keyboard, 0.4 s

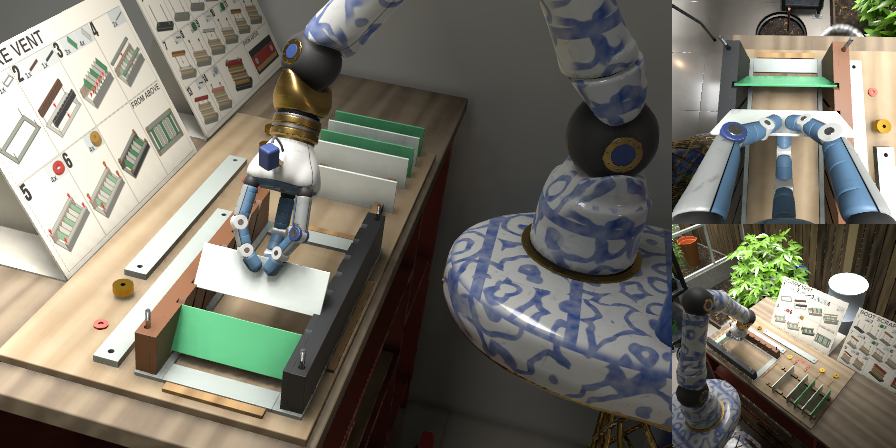R -31 599 906, -15 82 -55, -73 29 62, 5, tips 0 -11 147, 9 5 147, -8 5 147. Camera 707, 5 51 86, 100 -9 0

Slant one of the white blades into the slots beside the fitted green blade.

> a5 f27 s18 x5
